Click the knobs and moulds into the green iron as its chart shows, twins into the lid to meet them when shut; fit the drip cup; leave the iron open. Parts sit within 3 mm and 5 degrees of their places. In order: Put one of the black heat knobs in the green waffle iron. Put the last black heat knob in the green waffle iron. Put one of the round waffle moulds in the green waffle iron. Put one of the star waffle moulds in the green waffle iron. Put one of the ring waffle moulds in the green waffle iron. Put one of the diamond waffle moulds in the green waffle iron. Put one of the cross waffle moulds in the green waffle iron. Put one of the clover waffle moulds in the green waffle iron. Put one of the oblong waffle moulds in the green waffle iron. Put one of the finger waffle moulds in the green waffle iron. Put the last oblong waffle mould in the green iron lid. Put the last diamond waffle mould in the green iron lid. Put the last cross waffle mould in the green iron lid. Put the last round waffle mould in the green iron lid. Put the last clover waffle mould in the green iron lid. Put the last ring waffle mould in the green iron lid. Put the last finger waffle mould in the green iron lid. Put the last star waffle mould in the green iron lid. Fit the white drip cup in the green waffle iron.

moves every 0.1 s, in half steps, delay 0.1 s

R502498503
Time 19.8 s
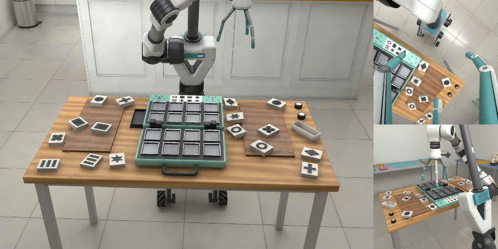C532 R560673708500600500600500503175t500404700i583548700m417548700e478630684

R501500502
Re496500495
Re495494496
R502500503e493488498
Re492484496
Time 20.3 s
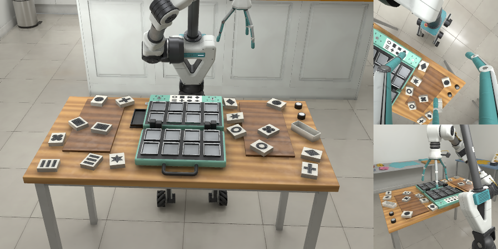C532 R560673708500600500600500503175t500404700i583548700m417548700e477630684

R503502500e489480496
Re489476499
Re487474500
Re487472503
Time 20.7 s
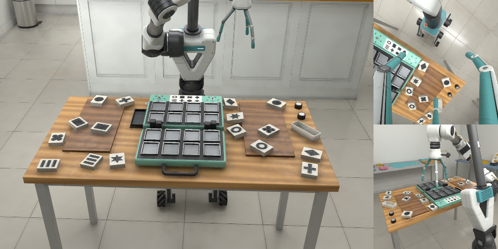C532 R560673708500600500600500503175t500404700i583548700m417548700e476625685

Re488472501
Re487470503
Re488468504
R501498502e488468504
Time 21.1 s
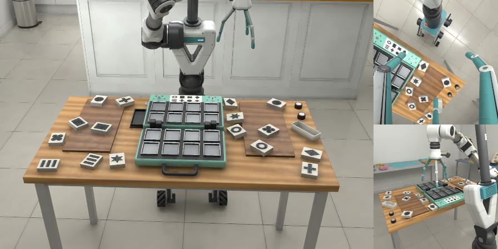C532 R560673708500600500600500503175t500404700i583548700m417548700e474620686

Re491472504
Re492476503
Re494482502
R504496502e496486501
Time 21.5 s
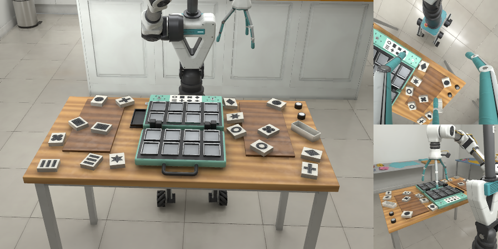C532 R560673708500600501600500503175t500404700i583548700m417548700e472614687

R502496503e498490501
hold
hold
hold
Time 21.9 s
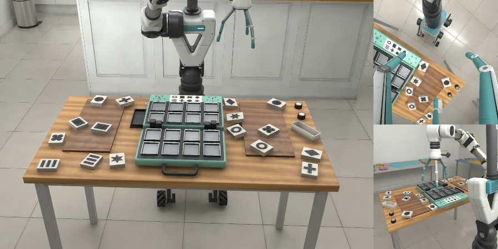C532 R560673708500600500600500503175t500404700i583548700m417548700e472611687

hold
B498505499
B495514498
B491525497
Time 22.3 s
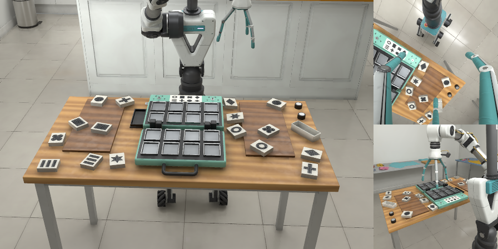C532 R560673708500600501600500502175t500404700i583548700m417548700e472611688

B488536495
B485545494
B482552493
B480556492
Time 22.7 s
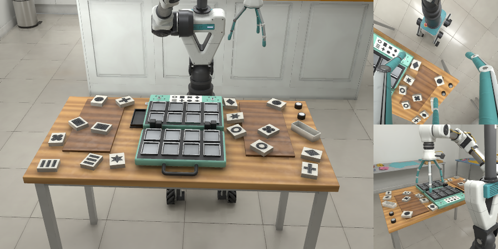C532 R576673714500600501600500501175t500404700i583548700m417548700e487611694

B479559491
B479561491
B479561492
B479559492
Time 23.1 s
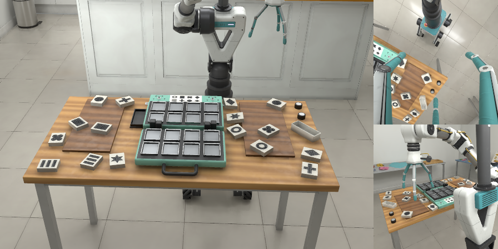C532 R601673722500600500600500498175t500404700i583548700m417548700e510611704

B480556492
B483550493
B486542494
B488533496
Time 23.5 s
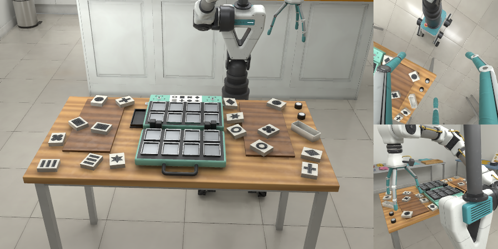C532 R623673729500600500600500496175t500404700i583548700m417548700e531611713

B491524497
B495513498
hold
hold
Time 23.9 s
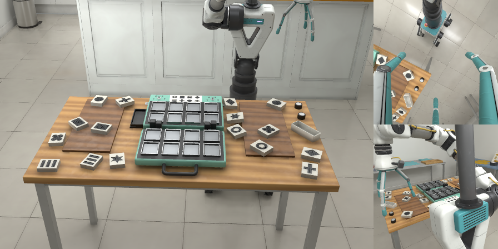C532 R632673731499600500600501495175t500404700i583548700m417548700e541611717

hold
hold
hold
hold
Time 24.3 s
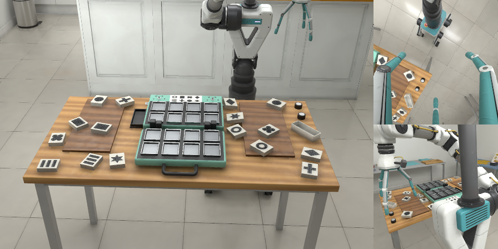C532 R630673731500600500600500495175t500404700i583548700m417548700e540611717

hold
hold
hold
R501510489500504500500t500505500i496498500m504498500
R502524473500510500500t500510500i491495500m509495500
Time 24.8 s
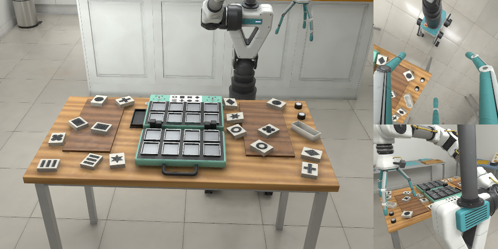C532 R631673731500600500600500495175t500404700i583548700m417548700e541611717

R501544449500518500500t500512500i490494500m510494500
R501558429500524500500t500511500i491495500m509495500
R500570414498530501500t500511500i491495500m509495500e485534474
R499576407498532501500t500511500i491495500m509495500e491534474
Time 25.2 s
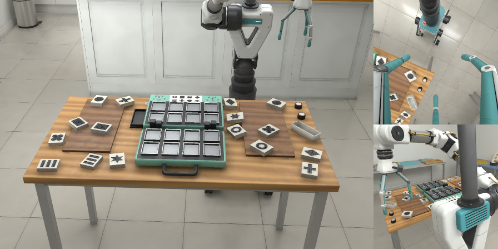C532 R630679723500600501599500486152t500418700i572541700m428541700e540615714

R498578406498532501500t500511500i491495500m509495500e492538473
R498578406499532498500t500511500i491494500m509494500e497540472
R498580406499534498500t500511500i490494500m510494500
R500580404497534500500t500511500i490494500m510494500
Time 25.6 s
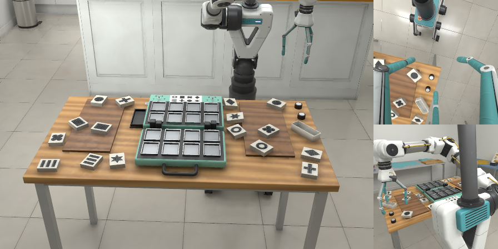C532 R630694706499600501594501466125t500433700i560535700m440535700e539622709

R499582407497534500500t500511500i490495500m510495500
R500586412497532500500t500511500i490494500m510494500
R499590420497532500500t500511500i490494500m510494500e509550476
R501592429497532500500t500512500i490494500m510494500e513546480
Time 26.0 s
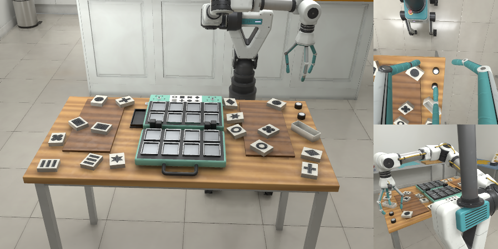C532 R629709688500600501585500447095t500447700i547527700m453527700e539630704

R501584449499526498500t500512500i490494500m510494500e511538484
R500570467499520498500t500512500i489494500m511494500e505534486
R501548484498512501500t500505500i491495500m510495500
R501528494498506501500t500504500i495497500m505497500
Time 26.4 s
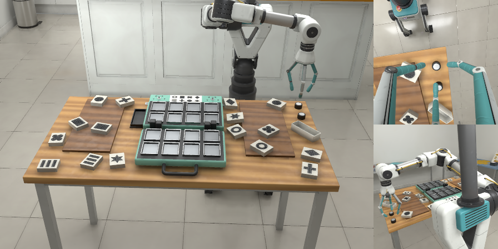C532 R629725678500600501575500433064t500463700i534520700m466520700e541637701

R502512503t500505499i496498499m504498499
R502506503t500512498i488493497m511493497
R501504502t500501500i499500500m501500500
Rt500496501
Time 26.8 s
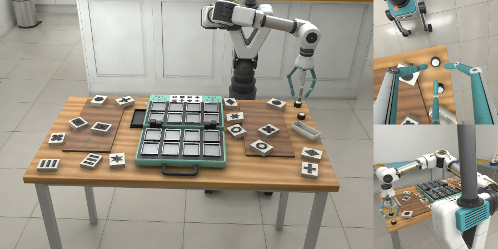C532 R629729677500600500573500431045t500471699i525515699m475515699e542639701

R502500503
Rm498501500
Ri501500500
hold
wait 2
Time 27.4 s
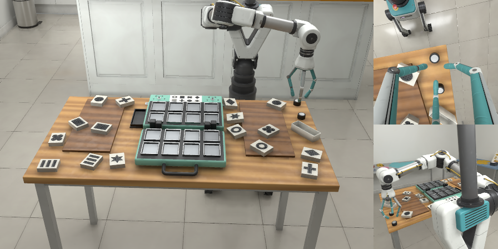C532 R629729677500600500573500431052t500468700i528516700m472516699e542639701

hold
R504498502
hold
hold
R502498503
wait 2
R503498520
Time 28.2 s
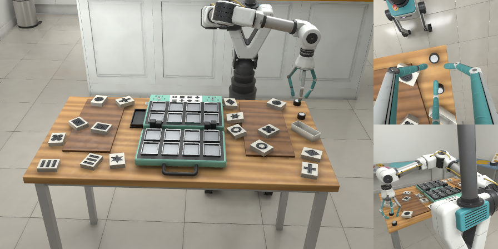C532 R629729677500600500573500431052t500468700i528516700m472516699e542639701

R504502538
R504510545
R505522539
R504532525
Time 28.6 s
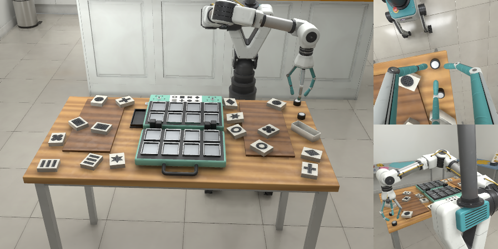C532 R630730683500600500573500432052t500468700i528516700m472516699e542639701

R503536513t500502500i498499500m502499500e502512496
R502536506t500505499i494497499m505497499
R501534502t500502500i498499500m501499500
R504522502
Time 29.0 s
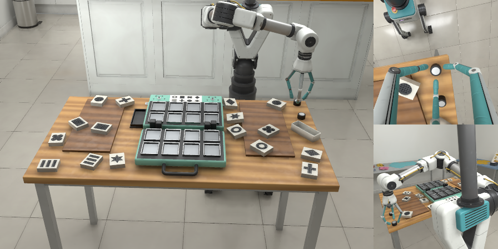C532 R630737685500600500573500431045t500471699i525514699m475515699e542640700

R501510502
hold
Rt500503500i498499500m502499500
R501500502t500506500i496497500m504498500
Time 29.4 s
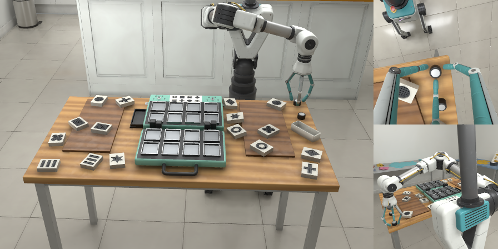C532 R630739685500600500573500431047t500470700i525515699m474515699e543642700

hold
Rt500506500i496498500m504498500
Rt500506500i496498500m504498500
Rt500505500i496498500m504498500
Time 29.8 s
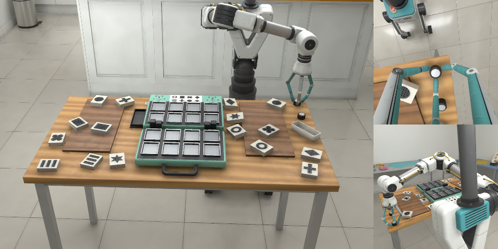C532 R630739685500600500573500431034t500478700i521512699m479513699e543642700

Rt500501500i496498500m499500500
Rt500504499i495497499m504497499
Rt500511497i488493496m513492496
Rt500513496i487492495m516491495
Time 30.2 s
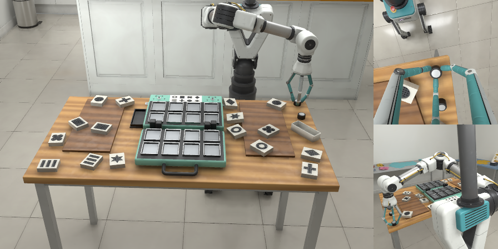C532 R630739685500600500573500431031t500480700i518511700m479512699e543642700

Ri487492495
Ri486491495m515491495
hold
Rt500512496m516490494
Ri485491494
Rm517490494
Ri484490494m517489494
Rt500513496m518489494
R501496502i483490494
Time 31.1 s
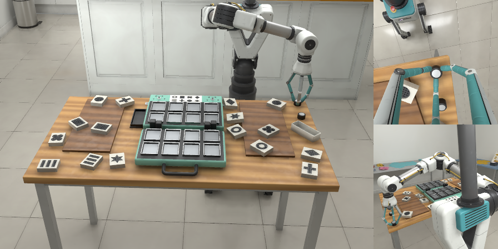C532 R630739685500600500573500431028t500482699i518510699m480512699e543642700

R501482502t500514495m519489493
R498460501i482490493
R484432502500502500500m520488493
R466412501i481489493e454456512
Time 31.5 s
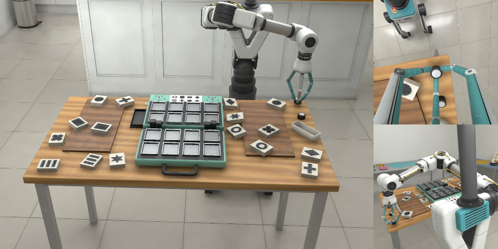C532 R630735685500600500573500431028t500482699i517511699m481512699e542641700

R436412501500502500500t500514496
R410424501500502500500m521487492
R390446501t500515495i480488492e392472517
R380464498500502500500e383480522
